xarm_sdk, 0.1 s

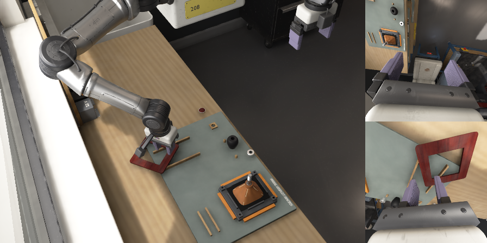R 400 -353 104, -4 7 -100, -80 -59 -1, 36. L 497 92 443, 0 0 -100, 0 100 0, 94. Camera 1130 -570 1096, -61 24 -75, 44 90 -7
right.set_servo_cartesian([399.9, -352.6, 103.9, -179.4, 4.4, -53.5])
right.set_gripper_position(328)
left.set_servo_cartesian([497.1, 92.3, 443.3, -180.0, 0.0, -180.0])
left.set_gripper_position(850)

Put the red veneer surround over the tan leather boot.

right.set_servo_cartesian([400.3, -351.0, 90.9, -182.0, 4.4, -53.7])
left.set_servo_cartesian([497.2, 92.3, 443.5, -180.0, 0.0, -180.0])
